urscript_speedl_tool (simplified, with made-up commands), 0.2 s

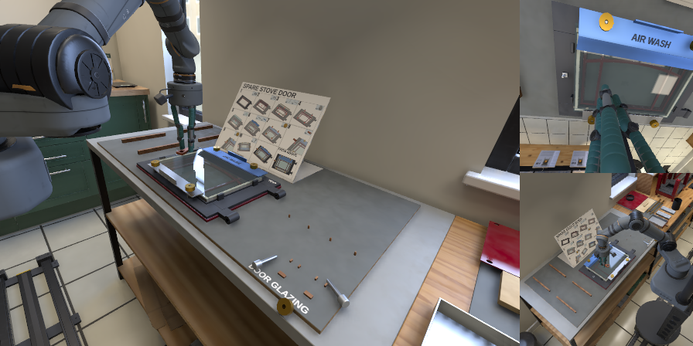R -215 289 786, 0 100 0, 99 0 14, 22. Base. Camera 385, 3 43 90, 100 -7 0

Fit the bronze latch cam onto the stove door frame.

speedl(in_tool([0.141, -0.082, 0.000, 0.00, 0.02, -1.29]), a=5)
rq_move(254)
set_base([0.000, 0.000, 0.00])
